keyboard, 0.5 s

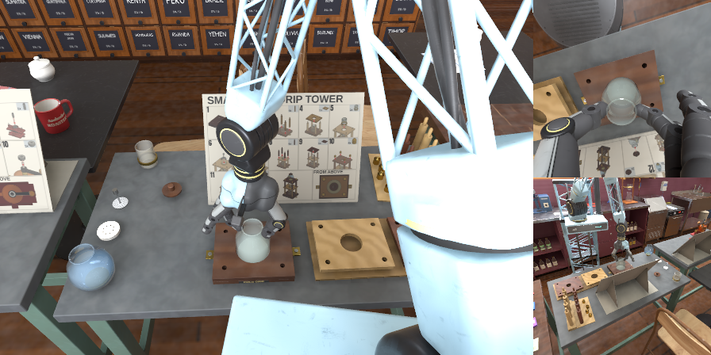R -30 654 488, 0 100 1, -96 0 27, 42, tips 0 -35 175, 30 98 175, 0 31 178, -30 98 175. Camera 765, 0 71 70, 100 -1 0

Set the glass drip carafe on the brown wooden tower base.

> f2 z3 thumb 0 -20 6 middle 0 29 11
